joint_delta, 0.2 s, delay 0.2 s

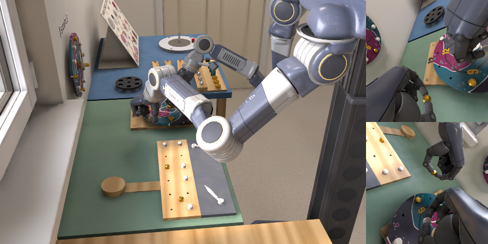R joints 27 7 -20 111 27 -88 -36, 437 -171 55, 1 0 -100, 81 58 1, 2, tips 18 34 106, 19 59 108, 6 45 63, -10 42 56, -22 41 51. L joints 12 53 -71 76 46 -59 7, 531 -67 57, -1 0 -100, -65 76 1, 3, tips 18 -34 106, 18 -59 107, 6 -46 63, -10 -43 56, -22 -41 51. Torso joints 596. Base. Camera 358 1080 760, 4 -85 -52, -100 -5 -1

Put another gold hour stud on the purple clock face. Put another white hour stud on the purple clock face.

R589521578479539455420498t501505498i501494497m500500500r500500500l501499501 L299578551279560565456497t501495498i501505498m500500500r500500500l500500500 B500500500
